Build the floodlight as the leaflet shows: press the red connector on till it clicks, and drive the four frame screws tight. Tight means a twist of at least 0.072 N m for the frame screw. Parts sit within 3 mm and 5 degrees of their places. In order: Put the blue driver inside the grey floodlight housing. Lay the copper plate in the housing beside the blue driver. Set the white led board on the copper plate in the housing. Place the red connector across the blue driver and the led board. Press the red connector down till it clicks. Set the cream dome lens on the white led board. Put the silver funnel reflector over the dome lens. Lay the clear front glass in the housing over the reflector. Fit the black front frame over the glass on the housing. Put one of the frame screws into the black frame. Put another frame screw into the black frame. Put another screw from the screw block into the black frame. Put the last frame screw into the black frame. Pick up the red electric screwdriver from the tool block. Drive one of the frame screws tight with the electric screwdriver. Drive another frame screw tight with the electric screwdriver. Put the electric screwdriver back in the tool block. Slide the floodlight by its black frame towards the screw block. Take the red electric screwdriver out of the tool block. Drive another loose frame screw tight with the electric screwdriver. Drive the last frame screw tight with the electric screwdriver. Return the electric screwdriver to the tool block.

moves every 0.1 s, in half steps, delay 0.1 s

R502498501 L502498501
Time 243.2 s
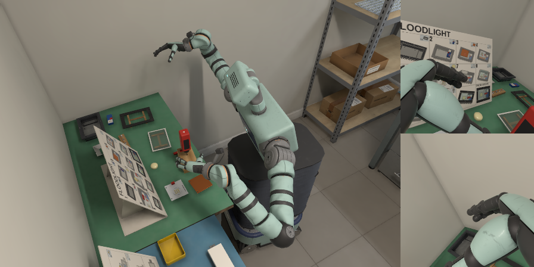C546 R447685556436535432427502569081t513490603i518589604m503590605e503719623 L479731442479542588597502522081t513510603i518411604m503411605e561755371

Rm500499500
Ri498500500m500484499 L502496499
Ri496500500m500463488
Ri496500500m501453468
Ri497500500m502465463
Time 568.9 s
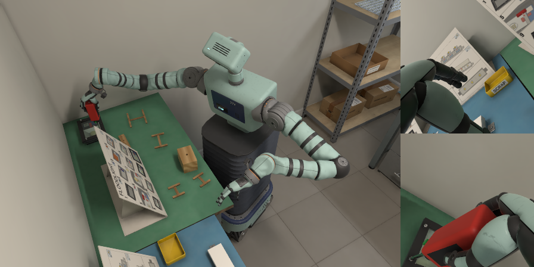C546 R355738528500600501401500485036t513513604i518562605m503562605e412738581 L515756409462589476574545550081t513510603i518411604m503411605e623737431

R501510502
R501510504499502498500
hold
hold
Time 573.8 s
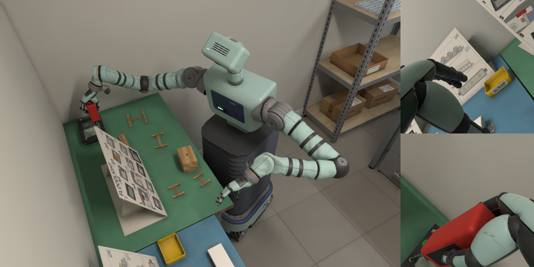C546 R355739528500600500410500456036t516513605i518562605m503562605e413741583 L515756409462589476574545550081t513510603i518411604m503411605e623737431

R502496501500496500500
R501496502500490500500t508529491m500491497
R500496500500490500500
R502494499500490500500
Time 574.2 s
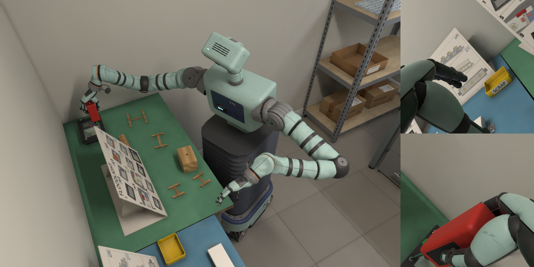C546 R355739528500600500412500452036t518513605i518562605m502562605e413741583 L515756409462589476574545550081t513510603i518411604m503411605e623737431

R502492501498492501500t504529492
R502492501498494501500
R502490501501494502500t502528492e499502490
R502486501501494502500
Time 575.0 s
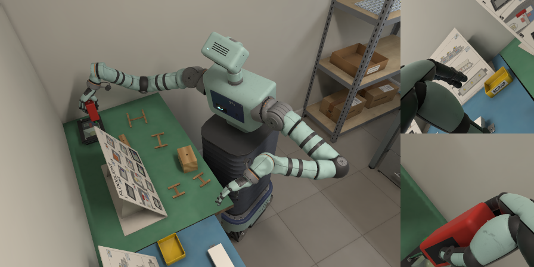C546 R355736528499600500418499443035t521514604i517563605m502561604e413740582 L515756409462589476574545550081t513510603i518411604m503411605e623737431

hold
Rt496527492
R503494503500502500500
R498490515500508500500
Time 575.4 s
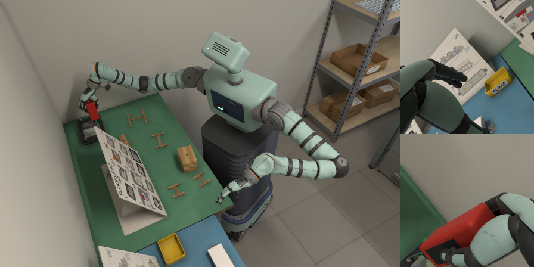C546 R355736528499600500418499443036t517514605i517563605m502562605e413740582 L515756409462589476574545550081t513510603i518411604m503411605e623737431

R490488528500516500500
R483486542500524500500t498527492
R481484554500530500500
R478486559500534500500e500488515
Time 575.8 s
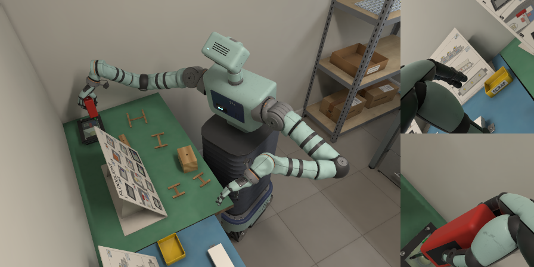C546 R352734535500600500410500456036t515514604i517563605m502562605e413737586 L515756409462589476574545550081t513510603i518411604m503411605e623737431

R476488559502536499500e501490510
R476490559502536499500m501490496
R477492561502536499500
R477498561502534499500
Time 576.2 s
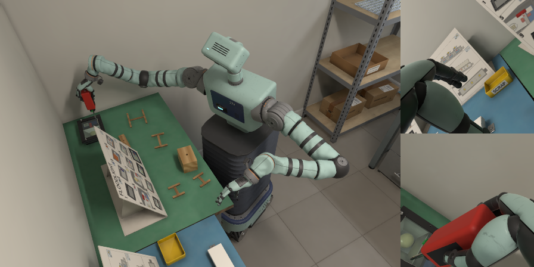C546 R346733547501600500402501478036t514514604i517563605m503563605e413735588 L515756409462589476574545550081t513510603i518411604m503411605e623737431

R476498559501534502500t499527493
R477500557501534502500
R481502549502530501500
R486502538502522501500
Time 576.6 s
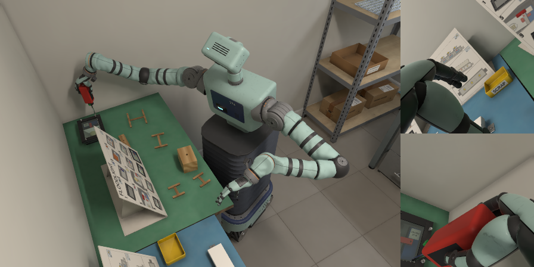C546 R340734560501600500400501504036t512514604i517562605m503563605e414733592 L515756409462589476574545550081t513510603i518411604m503411605e623737431

R491500526502514499500
R498496513500508500500
R504494505
R504494501
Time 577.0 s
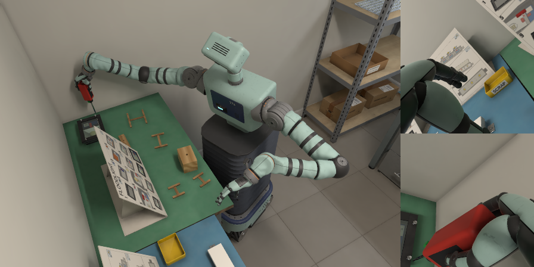C546 R337735566501600501401501517036t511513604i517562605m503563605e414732592 L515756409462589476574545550081t513510603i518411604m503411605e623737431

Rt503528492m501489497
hold
hold
hold
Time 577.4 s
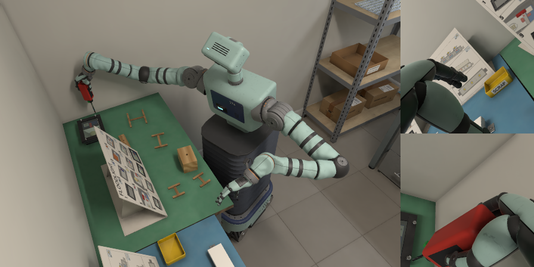C546 R337735566501600501401501517036t512514604i517562605m503563605e414732592 L515756409462589476574545550081t513510603i518411604m503411605e623737431

R504494499
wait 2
R504496499499498502500
R504498499495496504500
R504498499
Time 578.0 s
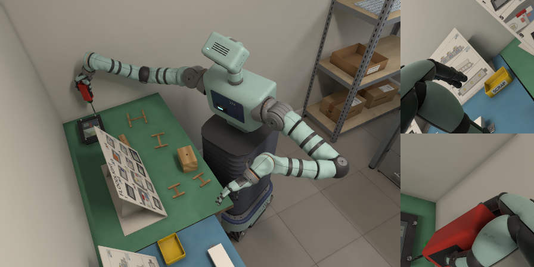C546 R337736566500600500401500516036t512514604i517562605m503563605e414733593 L515756409462589476574545550081t513510603i518411604m503411605e623737431

R504500499t504528493
R504500499500502500500
R504500501
R504498501500502500500
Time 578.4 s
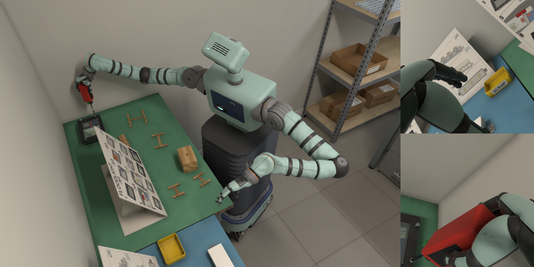C546 R337737566500600498401500516036t513513605i517562605m503563605e415734593 L515756409462589476574545550081t513510603i518411604m503411605e623737431

R504498501500504500500
hold
R502498501
hold
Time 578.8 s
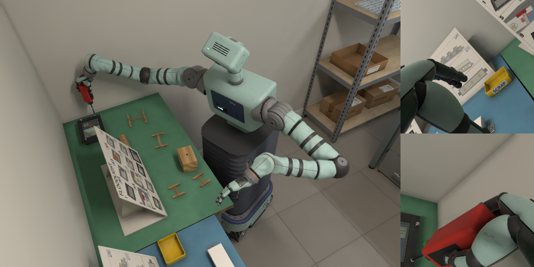C546 R338738566500600499402500518036t513513605i517562605m503563605e415734593 L515756409462589476574545550081t513510603i518411604m503411605e623737431

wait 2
R502502501
R502504501
R502506501
R500508500
R500508500
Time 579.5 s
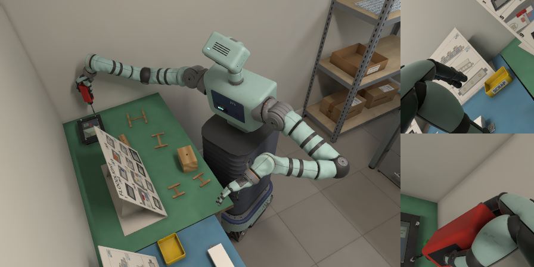C546 R338738566499600499402500518036t513513605i517562605m503562605e415735593 L515756409462589476574545550081t513510603i518411604m503411605e623737431

R501510502
hold
hold
R499512502500502500500
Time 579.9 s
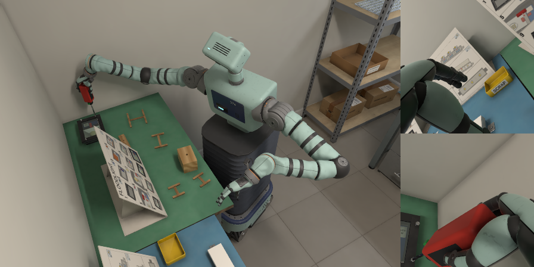C546 R338738565499600499402499518036t513513605i517562605m503562605e415735593 L515756409462589476574545550081t513510603i518411604m503411605e623737431

hold
hold
hold
hold
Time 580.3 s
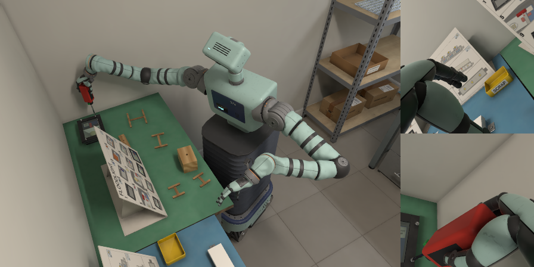C546 R338738565499600499402499518036t513513605i517562605m503562605e415735593 L515756409462589476574545550081t513510603i518411604m503411605e623737431

hold
R501512502
hold
R499512502499502498500
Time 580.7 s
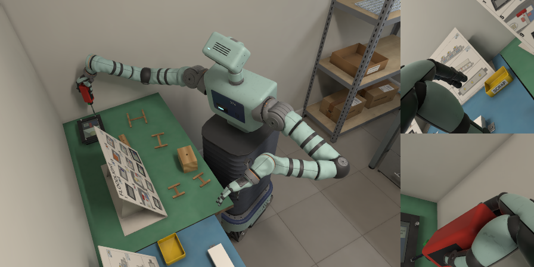C546 R338738565499600499402499518036t513513605i517562605m503562605e415735593 L515756409462589476574545550081t513510603i518411604m503411605e623737431

hold
R498510501t501528492m500490497
hold
hold
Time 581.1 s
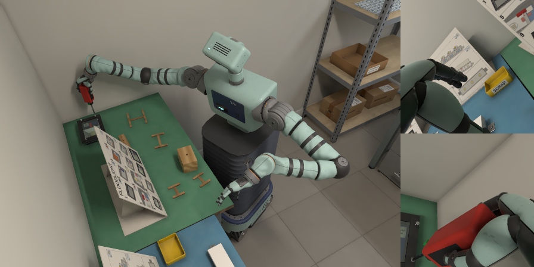C546 R338738565499600499402499519036t513513605i517562605m503562605e415735593 L515756409462589476574545550081t513510603i518411604m503411605e623737431

hold
hold
R501510502
hold
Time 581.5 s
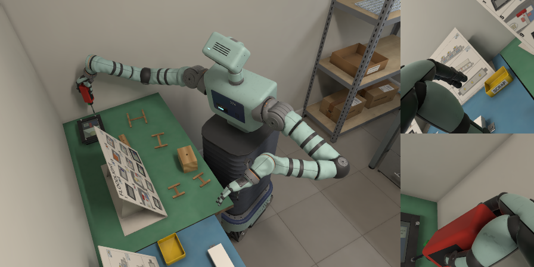C546 R338739565499600499402499519036t512513604i517562605m503562605e415735593 L515756409462589476574545550081t513510603i518411604m503411605e623737431

R499510502
hold
hold
hold
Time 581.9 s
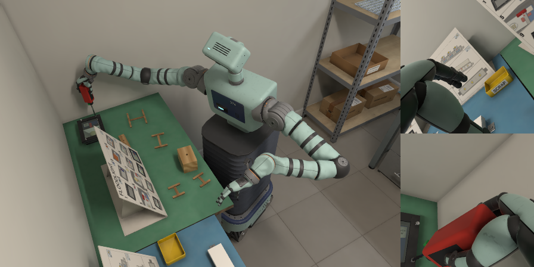C546 R338739565499600499402499519036t512513604i517562605m503562604e415735593 L515756409462589476574545550081t513510603i518411604m503411605e623737431

hold
R501508502
R501506504499502498500
Rt509528493i499485496
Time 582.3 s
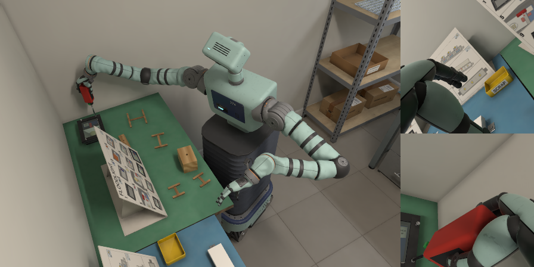C546 R338739565499600499402499519036t506514604i518561605m504564605e415735593 L515756409462589476574545550081t513510603i518411604m503411605e623737431

R501496502500500500500t513528493m500487497
hold
Rt517528493
hold
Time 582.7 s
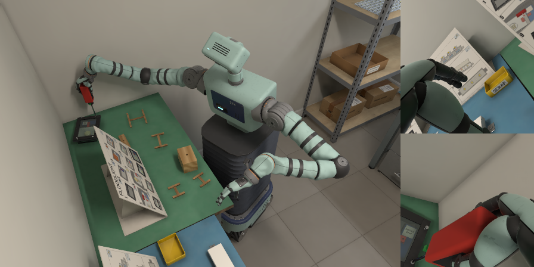C546 R338739565499600499402499518036t505514604i518560605m505564605e415735593 L515756409462589476574545550081t513510603i518411604m503411605e623737431

R502498501
hold
hold
hold
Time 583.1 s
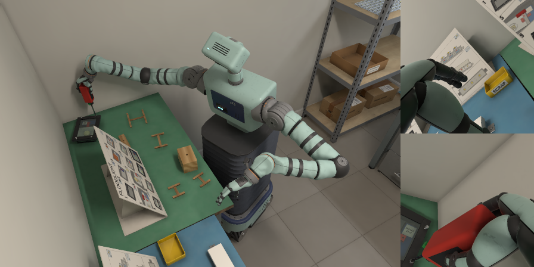C546 R338739565499600499402500518036t512513604i517561605m504563605e415735593 L515756409462589476574545550081t513510603i518411604m503411605e623737431

R502498501500488500500
R502498501500478500500
R501498502501480502500t508529492m499490497
R500496500501484502500
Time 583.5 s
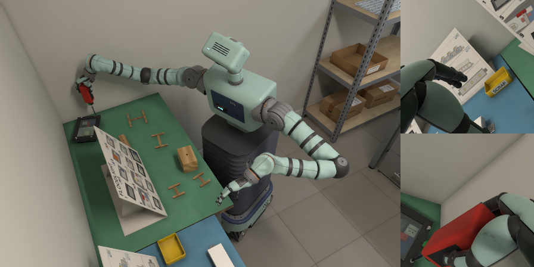C546 R338739565500600499400500509036t515513605i517561605m504562605e416735594 L515756409462589476574545550081t513510603i518411604m503411605e623737431

R502496499500486500500
R502494501498488501500
R502492501500490500500t501529492i500483496m501492498
R504490501500492500500
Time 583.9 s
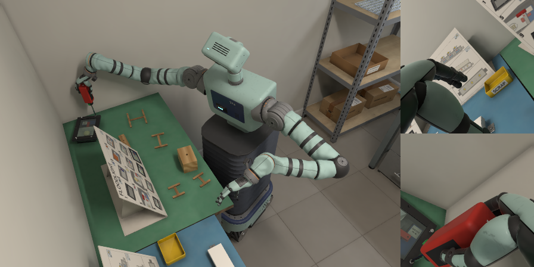C546 R338739565500600498400500497036t519513605i517562605m502561605e416736595 L515756409462589476574545550081t513510603i518411604m503411605e623737431

R504490501501494502500t499528492
R504486501501494502500
R504482499t498527492i500482495m500491497
R502482499
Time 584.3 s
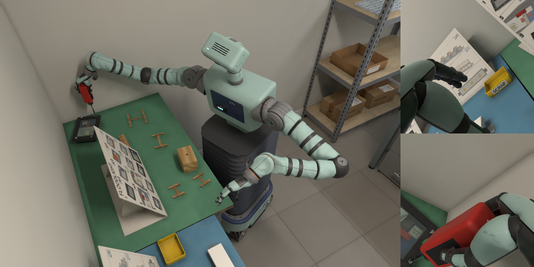C546 R338738565499600499400499491036t518514605i517563605m503562605e416735595 L515756409462589476574545550081t513510603i518411604m503411605e623737431

R502488501t497527492
hold
hold
R524484489500494500500
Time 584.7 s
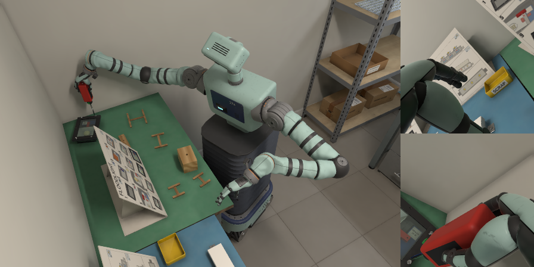C546 R337736565499600499400499491036t515514605i517562605m502562605e416734595 L515756409462589476574545550081t513510603i518411604m503411605e623737431

R547472476500486500500
R566464464500480500500
R581462455499474498500t499528493m501490497
R590464450501472498500
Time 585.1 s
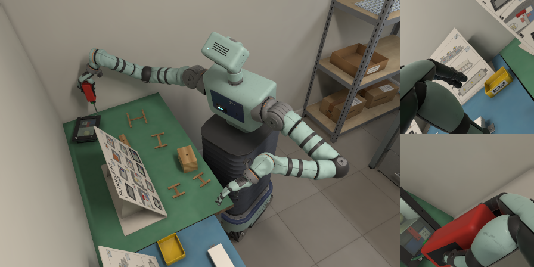C546 R348731559499600499402499480036t515514605i517562605m502562605e418734599 L515756409462589476574545550081t513510603i518411604m503411605e623737431

R593466447501470498500e508486519
R595470447499468498500e507486517
R597476446499468498500e508484519
R597482446501468498500e504482513
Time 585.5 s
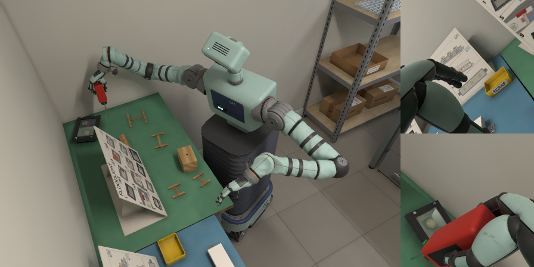C546 R366726549499600500408499460036t513513605i517562605m503562605e419732602 L515756409462589476574545550081t513510603i518411604m503411605e623737431

R597486446501468496500e500482508
R597490448499466496500
R597490448499466498500
R599492446499466498500e494478493
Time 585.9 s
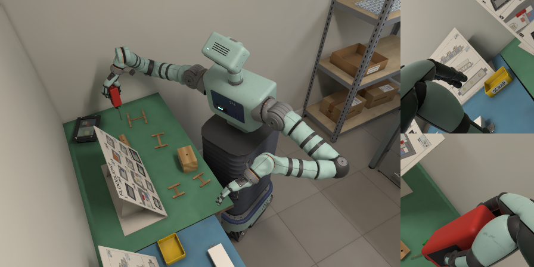C546 R389724536499600500423500437036t513513605i517562605m503562605e420727605 L515756409462589476574545550081t513510603i518411604m503411605e623737431

R599492446499466498500e489478484
R597492448499466496500e487476485
R597494446499466496500e485468477
R596496444499464498500e483464470
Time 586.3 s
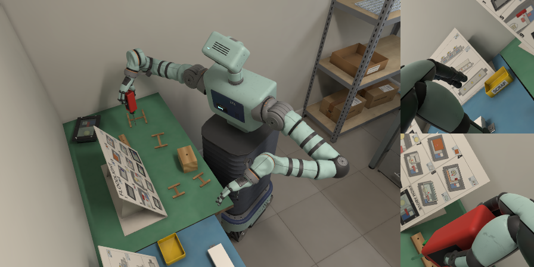C546 R408723525500600501438500421036t512513605i517562605m503562605e418723602 L515756409462589476574545550081t513510603i518411604m503411605e623737431

R597496446499462498500e481464464
R597498446499462496500e477470457
R594500445497462497500e475476443
R590500444497462497500e470490421
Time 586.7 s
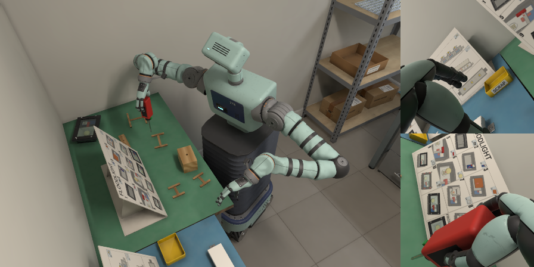C546 R431724511500600502465502406036t512513605i517562605m503562605e413713591 L515756409462589476574545550081t513510603i518411604m503411605e623737431

R588502445497462497500e469506403
R584504446499462498500e470516394
R583504448499460498500
R581506449497460497500
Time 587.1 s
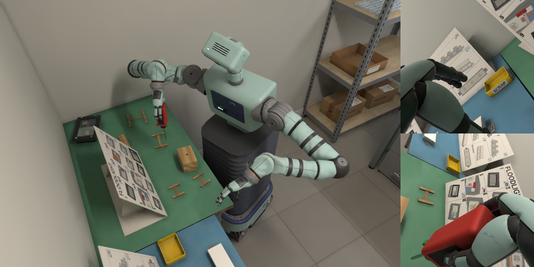C546 R447725500500600502490502401036t512513605i517562605m503562605e408713575 L515756409462589476574545550081t513510603i518411604m503411605e623737431

R577506450497462497500e498530394
R570508454499464498500e507532398
R563508460499468498500e513530411
R549504469498474499500
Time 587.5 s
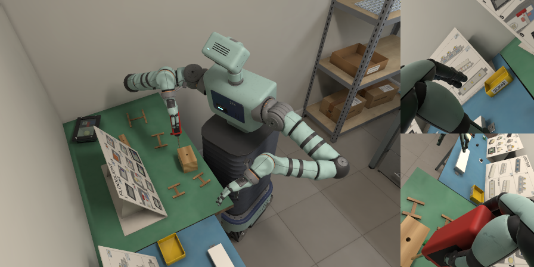C546 R465728488501600502522502402036t512513605i517562605m503562605e408719547 L515756409462589476574545550081t513510603i518411604m503411605e623737431

R535500479498482499500
R518498490
hold
R501496504
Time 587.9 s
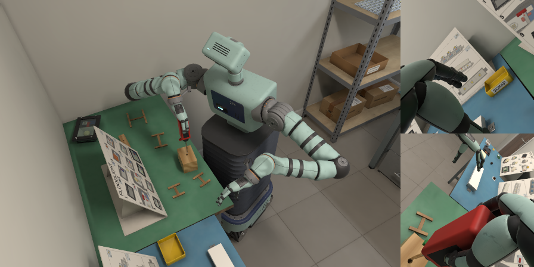C546 R472729483501600502532501405036t512513605i517562605m503562605e410721541 L515756409462589476574545550081t513510603i518411604m503411605e623737431

hold
hold
Rt501528492i501484496
R499496502
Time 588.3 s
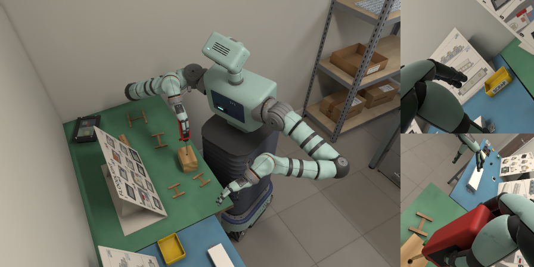C546 R472729484502600501532501405036t512513605i517562605m503562605e410721541 L515756409462589476574545550081t513510603i518411604m503411605e623737431

R497496505
hold
R501496504
hold
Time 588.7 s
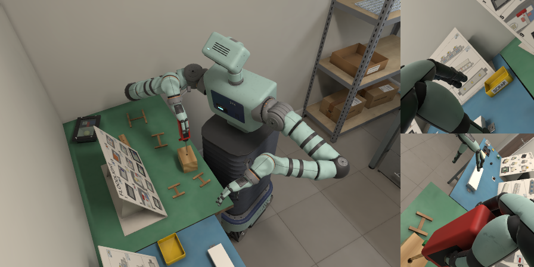C546 R471729484502600501532501405036t512513605i518562605m503563605e409721541 L515756409462589476574545550081t513510603i518411604m503411605e623737431

hold
R501500502
R501506504499498502500
R503508503
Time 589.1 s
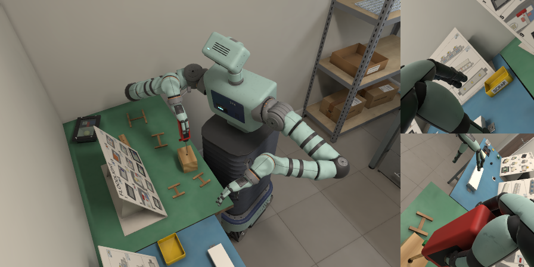C546 R471731484501600501532500405036t512513605i518562605m503563605e410722541 L515756409462589476574545550081t513510603i518411604m503411605e623737431

R502508501499500502500t503528492i499484496m501489496
R501510502
R501512504
R501516504
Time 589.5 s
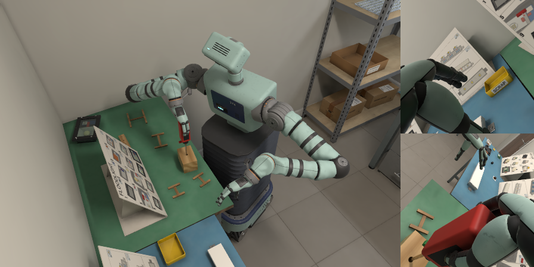C546 R472733484500600500532500405036t512514605i518562605m504563605e410724541 L515756409462589476574545550081t513510603i518411604m503411605e623737431

R501524502e504534501
R501534502
R501542504
R501536504
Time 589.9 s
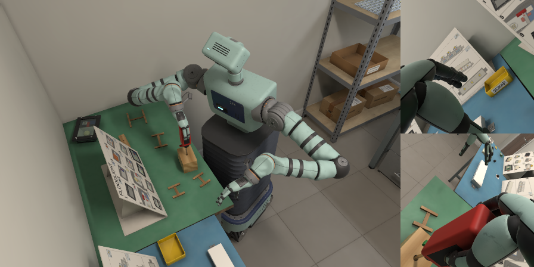C546 R472741484500600500532500405036t512514605i518562605m504563605e410731542 L515756409462589476574545550081t513510603i518411604m503411605e623737431

R501528504
R501520502t504528492
R501512502
R501504502
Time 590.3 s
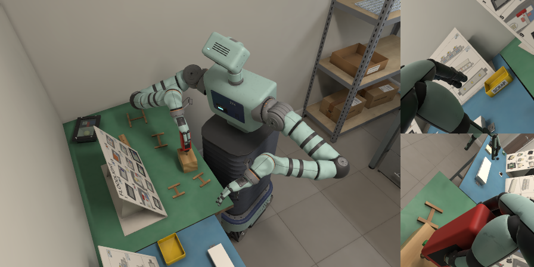C546 R472748484500600500532500405036t514514605i518562605m504563605e412738545 L515756409462589476574545550081t513510603i518411604m503411605e623737431

R501500504t502521495i499487497m500492497
Rt500507499i500496499m500497499
Rt499500500i500501500m500501500
R501496502t499499500i500501500m500502500
Rt500499500i500502500m500502500
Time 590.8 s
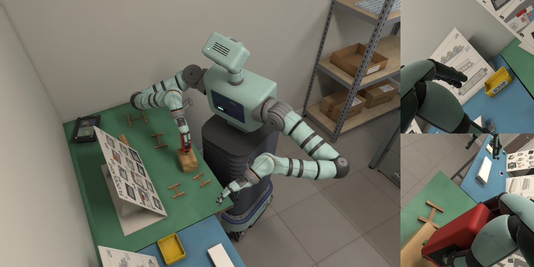C546 R472748484500600500532500405040t514511605i518563605m504564605e412739545 L515756409462589476574545550081t513510603i518411604m503411605e623737431

Rt500498500i500502500m500502500
Rt500495499i500505500m500505500
Rt499491499i500510500m500510500
Rt499494500m500508500
hold
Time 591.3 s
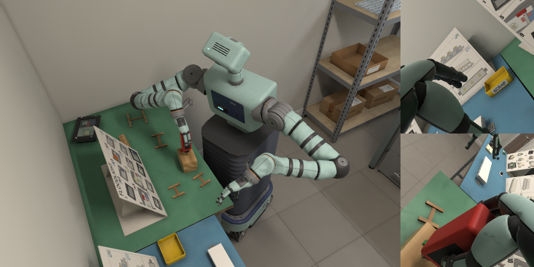C546 R472748484500600500532500405051t513506604i518569605m504570605e412739545 L515756409462589476574545550081t513510603i518411604m503411605e623737431

hold
Rt500501500
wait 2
R501472502e497484490
R499444502e493456483
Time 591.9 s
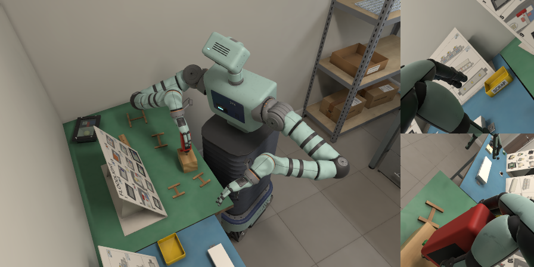C546 R472746484500600500532500405058t513504604i518575605m504574605e411737544 L515756409462589476574545550081t513510603i518411604m503411605e623737431

R499430502e489438484
R497426505500502500500e491432490
R482432516500508500500e489438514
R461444530500514500500e487452546
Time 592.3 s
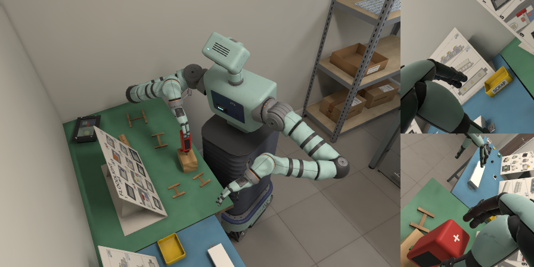C546 R470731485500600500530501405058t513504604i518575605m504575605e409722544 L515756408462589476574545550081t513510603i518411604m503411605e623737431

R437470548500524500500e484476586
R418494560498532501500e489498618
R411506564498534501500e499510630
R408510563500536500500e511512628
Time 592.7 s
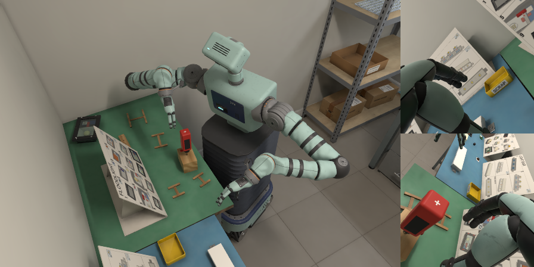C546 R453728496500600499508499400058t513504604i518575605m504575605e407720568 L515756409462589476574545550081t513510603i518411604m503411605e623737431

R409514558501538502500e521516619
R412518553499538504500e527524605
R414524549497538505500e531534585
R417528544498538507500e529544562
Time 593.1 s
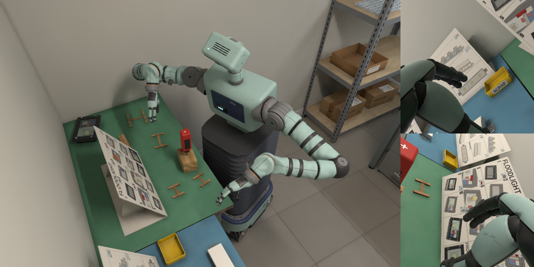C546 R433732508499600497480497402058t513504604i518575605m504575605e413726591 L515756409462589476574545550081t513510603i518411604m503411605e623737431

R416532540498538507500e529550548
R417534537496538507500e530554537
R419532537496538507500e528554531
R421532536495540506500e528552523
